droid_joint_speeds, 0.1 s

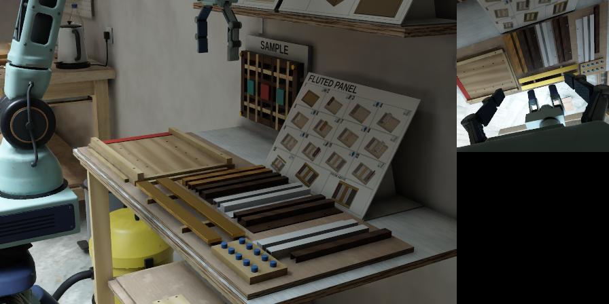R joints 3 9 4 82 -1 89 1, 472 5 1210, 0 0 -100, 0 -100 0, 138. Torso joints 340. Base. Camera -208 -1278 1418, 46 84 -29, 88 -48 0

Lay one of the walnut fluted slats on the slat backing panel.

[0.00, 0.00, 0.00, 0.00, 0.00, 0.00, 0.00, 0.00, 0.000, 0.013, 0.038, 0.02]
